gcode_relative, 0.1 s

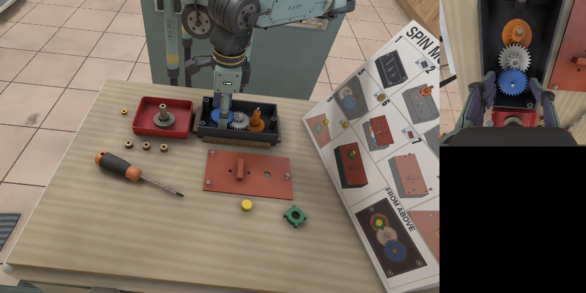R 555 107 59, 0 0 -100, 99 15 0, 66. Base. Camera 1032 135 516, -63 -3 -78, -14 99 7

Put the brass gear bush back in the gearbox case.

G91 G1 X0.0 Y-1.5 Z11.5 A0.0 B0.0 C0.0 S26.2
